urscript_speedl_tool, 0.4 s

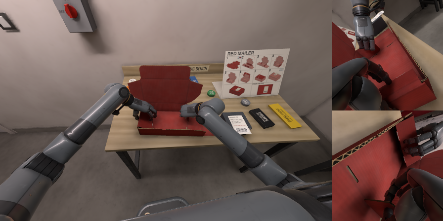R 122 579 461, 12 81 57, -99 8 9, 0, tips 17 32 106, 24 47 106, 6 45 63, -14 43 57. L -120 562 418, 0 100 1, -99 0 -11, 59, tips 17 -17 123, 27 -80 124, 6 -103 125, -16 -87 121. Base. Head -10 50. Camera 619, 0 76 65, 100 0 0

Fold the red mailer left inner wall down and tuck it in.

speedl(in_tool([0.000, 0.000, 0.000, 0.00, 0.00, 0.00]), a=5) # right
rq_move(255) # right
set_thumb([0.000, 0.000, 0.000]) # right
set_index([0.000, 0.000, 0.000]) # right
set_middle([0.000, 0.000, 0.000]) # right
set_ring([0.000, 0.000, 0.000]) # right
speedl(in_tool([-0.027, 0.001, 0.009, -0.03, 0.00, 0.20]), a=5) # left
rq_move(146) # left
set_thumb([0.000, -0.006, 0.000]) # left
set_index([0.000, 0.007, 0.001]) # left
set_middle([0.000, 0.003, 0.000]) # left
set_ring([0.000, 0.000, 0.000]) # left
set_base([0.000, 0.000, 0.000])
set_head([0.00, 0.00])
